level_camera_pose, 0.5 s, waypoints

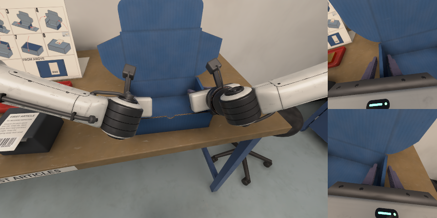R 119 341 420, -10 54 84, 97 -13 20, 40. L -125 345 380, -20 57 80, 98 13 15, 39. Base. Head -6 46. Camera 375, 0 72 70, 100 0 0
R530585355490554584597487520040 L469586345480557580598513515039 B500500500 E500500

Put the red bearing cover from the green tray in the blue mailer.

R530579354491574566599498516040 L469579344488574566599502516039 E499500
